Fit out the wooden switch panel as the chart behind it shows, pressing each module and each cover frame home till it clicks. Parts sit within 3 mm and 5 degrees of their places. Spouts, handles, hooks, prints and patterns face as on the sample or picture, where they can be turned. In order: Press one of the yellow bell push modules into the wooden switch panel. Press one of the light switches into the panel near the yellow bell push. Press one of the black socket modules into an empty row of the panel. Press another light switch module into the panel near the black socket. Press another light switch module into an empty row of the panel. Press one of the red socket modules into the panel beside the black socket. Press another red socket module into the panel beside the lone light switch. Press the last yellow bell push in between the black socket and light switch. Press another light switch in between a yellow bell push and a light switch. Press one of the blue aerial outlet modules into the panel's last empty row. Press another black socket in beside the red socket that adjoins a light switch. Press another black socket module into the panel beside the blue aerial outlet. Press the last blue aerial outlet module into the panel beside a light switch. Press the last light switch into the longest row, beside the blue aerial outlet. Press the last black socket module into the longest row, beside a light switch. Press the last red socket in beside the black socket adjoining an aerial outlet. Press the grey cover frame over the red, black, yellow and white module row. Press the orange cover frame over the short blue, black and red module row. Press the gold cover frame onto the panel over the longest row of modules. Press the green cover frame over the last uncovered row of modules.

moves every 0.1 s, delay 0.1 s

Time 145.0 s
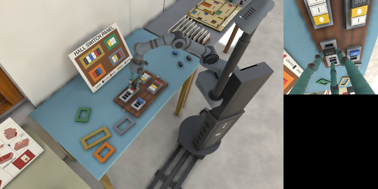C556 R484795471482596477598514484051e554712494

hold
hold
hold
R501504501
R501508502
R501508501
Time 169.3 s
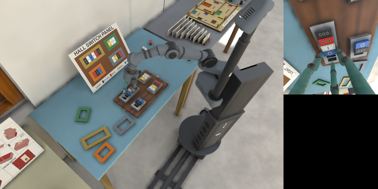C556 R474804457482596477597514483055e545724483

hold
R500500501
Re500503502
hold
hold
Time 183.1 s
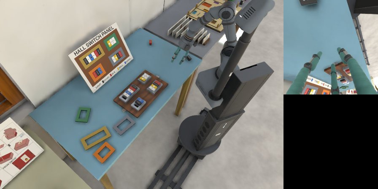C556 R571795533469593483584518449064e629684529

R546503536501503497500
R546506536501503497500e524504511
R539513531501503497500
R531517525501502497500
R519515516
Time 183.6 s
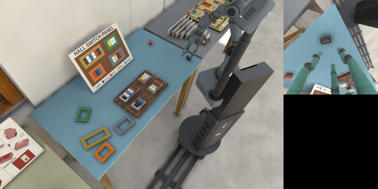C556 R594798552472595486582515445064e642684534

R508510507501501499500
R502505502
R500503500
hold
hold
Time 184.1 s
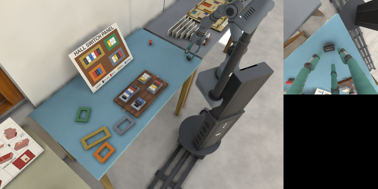C556 R597802555474596487581515444064e643687538

hold
hold
R499502500
R499505500
R499509500
R500512500
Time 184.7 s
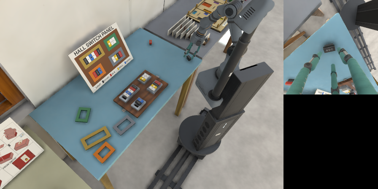C556 R597804555474596487581515444064e642687538

R500510500
R500507500500500500476
hold
R500501500
R500501500
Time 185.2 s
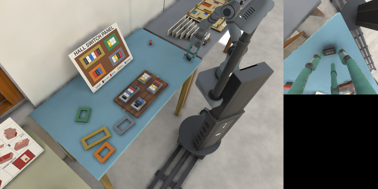C556 R597808555474596487582515444056e640689541

hold
hold
hold
hold
hold
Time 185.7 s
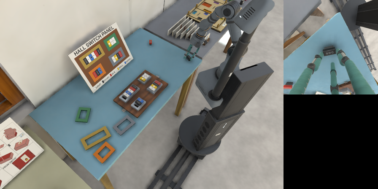C556 R597808555474596487581515444051e640689541

Re496498502
hold
R500501500e492495504
Re490495505
hold
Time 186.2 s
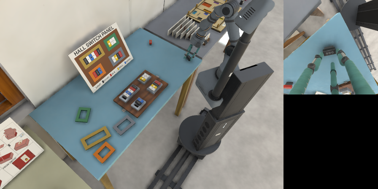C556 R597808555473595487581515444051e638688542

R498498499e494496499
R495490495500499500500e496493494
R486480489500498499500e498489483
R472469478500497499500
R461468469500497500500
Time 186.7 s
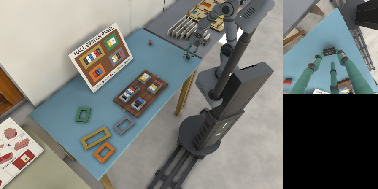C556 R593802551474596487583514446051e636684539

R455480464499496500500
R453492463499495500500
R453497463499495501500
R453498462499496501500
R453498462500496501500
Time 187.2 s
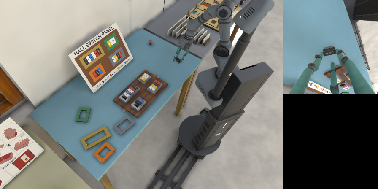C556 R568794532476596484587514452051e625681527

R453498462500495501500
R453498463499495501500
R453498463499496501500
R453498462500496501500
R454498462500496501500
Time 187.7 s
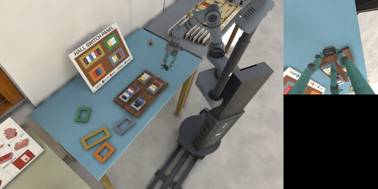C556 R542793511477596482590514459051e605683519

R454498463500496501500
R454498463500496501500
R454498463500495501500
R453498463500496501500
R453498463500496501500
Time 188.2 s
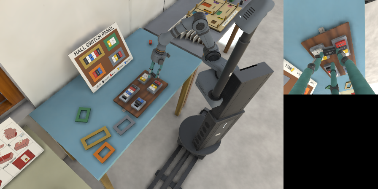C556 R517792490479596480594514468051e584688507

R453499462500496501500
R453499462500496501500e465523477
R454498463500496502500
R454498463499496502500
R454498464499496501500
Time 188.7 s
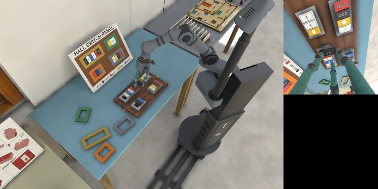C556 R492791469481596478596513475051e563700493

R455499465500496501500
R459499468500497502500
R470500477500498502500
R479501485500498502500
R483502489
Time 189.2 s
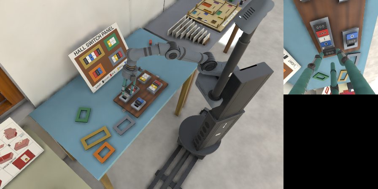C556 R472791453483596477597513481051e545719478

R485504489499499501500e483541482
R490506491e487544484
R496508495e493532491
R499506499e497514497
R500503501e500497499
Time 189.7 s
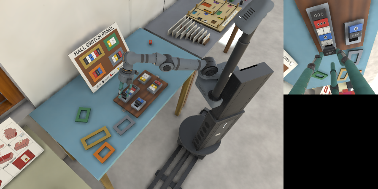C556 R467794448482595476597514483051e538738470

Re501490500
R499501499e500496504
Re499500504
R500500501
R501499501500500500500
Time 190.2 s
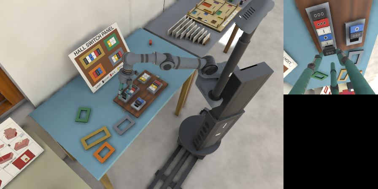C556 R467795449482595476597514483051e538736471

hold
R500500500
hold
hold
hold
R499504499
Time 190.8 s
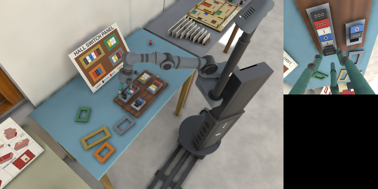C556 R467795449482595476597514483051e538736472

R498508500
R497509500501500500500
R498507500
R499506500e501501496
R499506500e501500497
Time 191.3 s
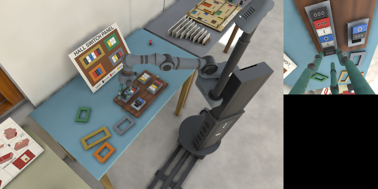C556 R466798449482596477597515483051e538738471

Re501500499
hold
hold
hold
hold
R500506500e502498495
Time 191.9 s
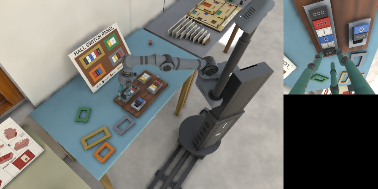C556 R466800449482596477597514483051e538738470

R499512500e503499493
R499516500500500501500e502502492
R498518499e503505493
R498520499
R498522499500500500500
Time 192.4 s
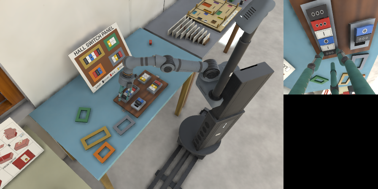C556 R466803448480595476597516483051e539738468

R497525499
hold
R498518499
R498510500500500497507
R499504500
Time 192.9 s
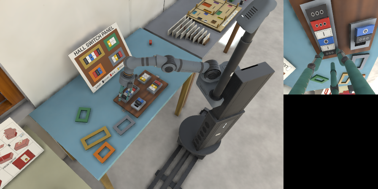C556 R466803448479595476597517482051e539737467

R499499501500500498510
R499498500
hold
hold
R500500500
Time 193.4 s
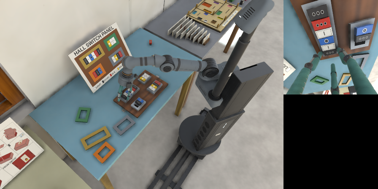C556 R466803449482596477597515482061e538738469

hold
hold
R501492503500500500503
R502483509500501500500
R507481523500504500500
